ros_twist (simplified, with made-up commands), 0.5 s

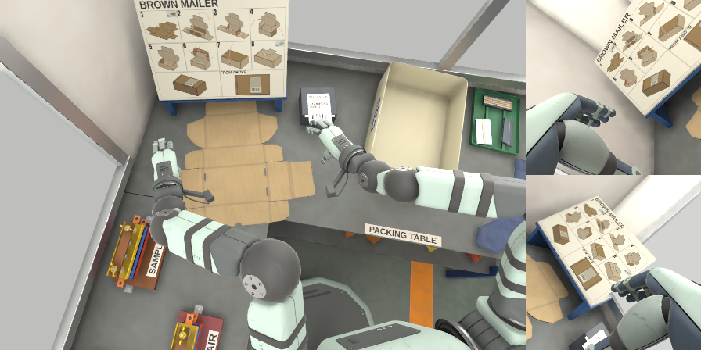R 583 -15 1084, 38 18 -91, 89 20 42, 81, tips 13 -10 103, 17 84 106, 3 89 106, -11 90 102. L 630 357 1072, 46 7 -88, -89 -2 -46, 80, tips 13 7 104, 17 -84 106, 3 -88 106, -11 -91 102. Base. Camera 278 198 1827, 32 -7 -94, -23 -97 0

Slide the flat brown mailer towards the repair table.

right_twist: {linear: {x: 0.106, y: 0.054, z: -0.189}, angular: {x: 0.11, y: -0.31, z: 0.18}}
right_gripper: {position: 0.081}
right_thumb: {thumb_x: 0.000, thumb_y: 0.000, thumb_z: 0.000}
right_index: {index_x: 0.000, index_y: 0.000, index_z: 0.000}
right_middle: {middle_x: 0.000, middle_y: 0.000, middle_z: 0.000}
right_ring: {ring_x: 0.000, ring_y: 0.000, ring_z: 0.000}
left_twist: {linear: {x: 0.115, y: 0.035, z: -0.167}, angular: {x: 0.06, y: -0.37, z: 0.02}}
left_gripper: {position: 0.081}
left_thumb: {thumb_x: 0.000, thumb_y: 0.007, thumb_z: -0.001}
left_index: {index_x: 0.000, index_y: -0.007, index_z: -0.002}
left_middle: {middle_x: 0.000, middle_y: -0.005, middle_z: 0.000}
left_ring: {ring_x: 0.000, ring_y: 0.000, ring_z: 0.000}
cmd_vel: {linear: {x: 0.000, y: 0.000}, angular: {z: 0.000}}
